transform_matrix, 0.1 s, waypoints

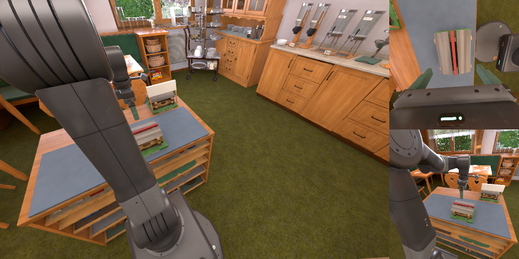R 493 -75 1022, 0 0 -100, -100 1 0, 110. Base. Camera -100 -44 1402, 61 -38 -70, -53 -85 0
matrix: -0.009 -1.000 0.001 0.493 -1.000 0.009 0.002 -0.075 -0.002 -0.001 -1.000 1.022; gripper: 0.110
base: 0.000 0.000 0.000

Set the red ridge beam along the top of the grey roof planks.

done
